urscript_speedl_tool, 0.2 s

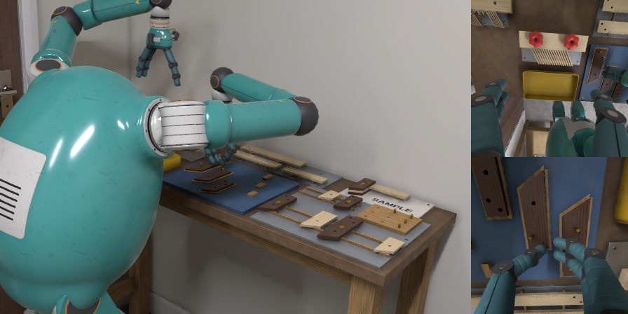R -14 604 1640, 0 100 -2, -78 1 63, 10, tips 0 -14 145, 12 14 146, -12 14 147. L -209 403 1790, 0 100 0, 79 0 -61, 126, tips 0 75 145, 12 -74 147, -12 -74 147. Base. Camera 640, 2 34 94, 100 -5 0

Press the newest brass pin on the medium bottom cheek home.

speedl(in_tool([0.001, -0.006, 0.023, 0.00, 0.00, 0.00]), a=5) # right
rq_move(230) # right
set_thumb([0.000, 0.000, 0.000]) # right
set_index([0.000, 0.000, 0.000]) # right
set_middle([0.000, 0.000, 0.000]) # right
speedl(in_tool([0.000, 0.000, 0.000, 0.00, 0.00, 0.00]), a=5) # left
rq_move(0) # left
set_thumb([0.000, 0.000, 0.000]) # left
set_index([0.000, 0.000, 0.000]) # left
set_middle([0.000, 0.000, 0.000]) # left
set_base([0.000, 0.000, 0.00])
